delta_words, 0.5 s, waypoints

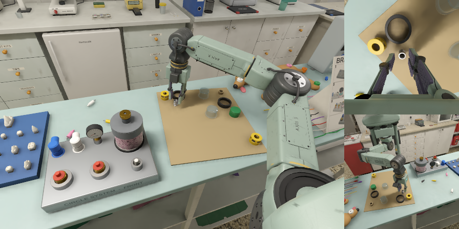R 43 505 638, 0 100 0, 92 0 -39, 34. Base. Camera 558, 4 69 72, 100 -5 0

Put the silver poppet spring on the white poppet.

R down 12 near 1 tipaway 0
